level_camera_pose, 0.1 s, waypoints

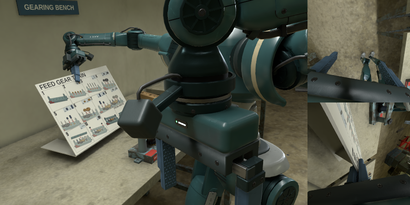R -347 215 1061, 18 77 -61, 77 -50 -40, 3. L 42 203 244, 0 100 0, -56 0 83, 110. Base. Camera 492, -2 30 95, 100 6 0
R413554515518577439577450460003 L510551311500600500444500583110 B500500500

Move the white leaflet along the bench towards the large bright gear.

R413554515518577439577451460000 L511551311500600500445500583110 B409441499
